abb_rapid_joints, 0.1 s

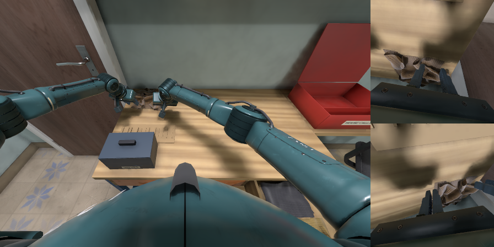R joints 68 -10 -74 42 47 -56 48, 636 116 833, 48 26 -84, -17 97 20, 5. L joints 79 39 -96 65 77 -47 22, 664 286 833, 47 -8 -88, 16 99 0, 38. Torso joints 372. Base. Head 0 49. Camera 107 0 1297, 66 0 -75, 0 -100 0
T_ROB_R: MoveAbsJ [67.8,-10.3,-74.4,41.7,47.0,-56.0,48.2], vmax, fine, tool0;
T_ROB_R: g_MoveTo 4.6;
T_ROB_L: MoveAbsJ [79.2,39.4,-96.5,64.6,77.2,-47.3,22.0], vmax, fine, tool0;
T_ROB_L: g_MoveTo 37.9;
Set_torso [371.6];
Set_base [0.0,0.0,0.0];
Set_head [-0.1,48.8];

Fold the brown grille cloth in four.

T_ROB_R: MoveAbsJ [67.2,-10.2,-75.7,41.8,45.6,-52.9,45.1], vmax, fine, tool0;
T_ROB_R: g_MoveTo 7.3;
T_ROB_L: MoveAbsJ [78.6,38.5,-96.1,62.7,78.1,-46.8,20.0], vmax, fine, tool0;
